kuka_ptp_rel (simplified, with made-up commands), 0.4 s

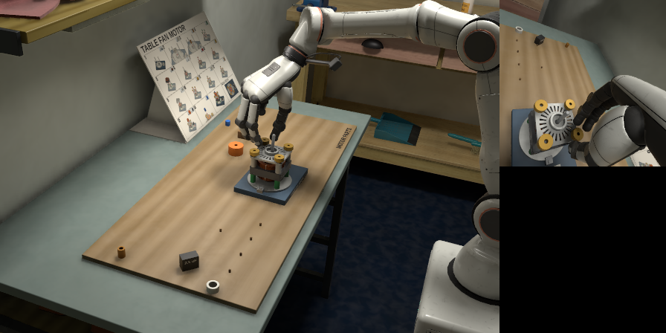R joints 21 15 90 16 78 -105, 632 -76 131, 0 0 -100, 65 76 0, 28, tips 21 42 177, 33 91 178, 9 91 178, -14 57 94, -30 56 85. Torso joints 335. Base. Camera 213 1103 766, 31 -81 -50, -92 -38 4

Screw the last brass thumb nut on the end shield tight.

PTP_REL {A1 0.13, A2 6.58, A3 -9.01, A4 -6.37, A5 15.49, A6 -17.93}
GRIP(21.4)
SET_thumb({thumb_x -0.3, thumb_y 3.2, thumb_z 0.0})
SET_index({index_x -0.7, index_y -2.2, index_z 0.4})
SET_middle({middle_x 0.0, middle_y -2.3, middle_z -0.4})
